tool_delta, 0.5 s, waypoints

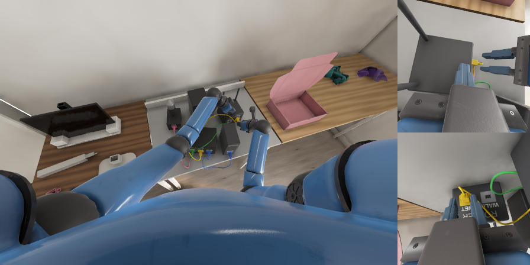R 273 713 471, -14 77 62, -96 4 -26, 28. L 211 651 523, 62 76 19, 28 0 -96, 0. Base. Camera 780, 0 87 49, 100 0 0

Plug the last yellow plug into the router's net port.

R499473454500500500532 L455526407514490505540 B500500500
